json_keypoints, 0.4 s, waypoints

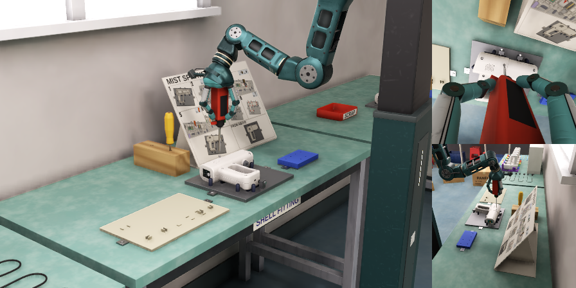R 427 65 207, 0 -2 -100, -41 -91 2, 38, tips 0 -22 150, 26 15 152, -25 15 152. Base. Camera -481 1586 674, 49 -82 -30, -86 -52 0
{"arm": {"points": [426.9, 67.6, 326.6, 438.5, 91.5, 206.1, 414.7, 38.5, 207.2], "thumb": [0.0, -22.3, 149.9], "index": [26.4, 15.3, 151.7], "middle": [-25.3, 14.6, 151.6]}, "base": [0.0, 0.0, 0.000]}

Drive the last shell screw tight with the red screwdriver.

{"arm": {"points": [427.3, 67.6, 320.6, 435.4, 85.1, 200.2, 417.8, 44.9, 201.1], "thumb": [0.0, 1.9, 136.5], "index": [-10.8, -5.9, 128.2], "middle": [11.6, -6.3, 127.5]}, "base": [0.3, 0.0, 0.000]}
